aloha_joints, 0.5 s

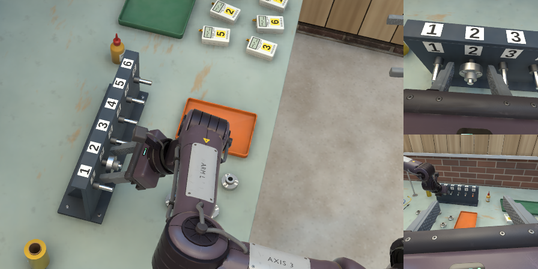R joints -2 45 32 144 -57 7 -105, 433 -147 1131, 63 77 -7, 77 -63 10, 110. L joints 110 48 -126 99 -68 -43 0, 614 383 900, 60 53 -60, 66 -75 0, 56. Torso joints 641. Camera 20 668 2064, 40 -35 -85, -57 -82 7
[1.924, 0.836, -2.194, 1.728, -1.191, -0.750, 0.006, 0.51, -0.030, 0.777, 0.558, 2.509, -0.994, 0.114, -1.829, 1.00, 0.641]

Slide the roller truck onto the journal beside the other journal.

[1.997, 0.823, -2.154, 1.865, -1.393, -0.717, 0.185, 0.51, -0.032, 0.776, 0.561, 2.509, -0.995, 0.116, -1.829, 1.00, 0.641]
